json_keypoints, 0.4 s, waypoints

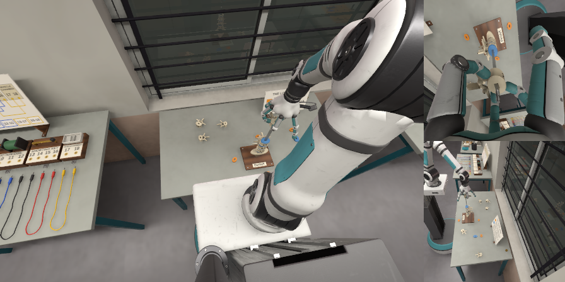R 386 -158 357, -3 10 -99, -33 94 11, 36, tips 0 -25 132, 92 -30 144, 16 22 133, -15 22 133, -92 -30 144. Base. Camera 6 176 981, 47 -8 -88, -16 -99 0
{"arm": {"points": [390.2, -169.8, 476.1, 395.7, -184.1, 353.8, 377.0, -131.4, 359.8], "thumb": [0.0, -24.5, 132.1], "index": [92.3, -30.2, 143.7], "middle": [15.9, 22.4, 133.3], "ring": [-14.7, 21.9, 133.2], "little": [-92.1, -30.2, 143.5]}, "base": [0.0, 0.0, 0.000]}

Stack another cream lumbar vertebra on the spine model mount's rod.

{"arm": {"points": [400.3, -200.2, 443.1, 392.1, -175.3, 323.9, 378.7, -137.3, 340.8], "thumb": [0.0, -21.2, 130.3], "index": [92.2, -30.3, 143.7], "middle": [12.7, 18.6, 130.9], "ring": [-10.8, 19.7, 131.2], "little": [-92.4, -30.4, 143.4]}, "base": [0.0, -0.1, 0.000]}
